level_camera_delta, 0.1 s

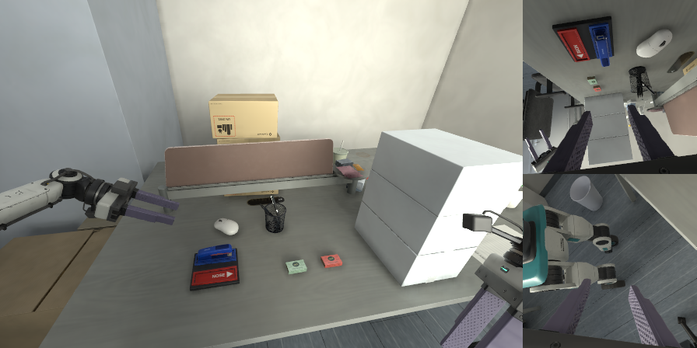R 300 397 140, -45 85 -26, 50 48 72, 60. L -261 388 478, 87 47 14, -16 0 99, 56. Base. Head 17 29. Camera 611, 0 48 88, 100 0 0

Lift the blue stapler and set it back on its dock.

R500499500 L500508500500500500500 B500500500 E499500
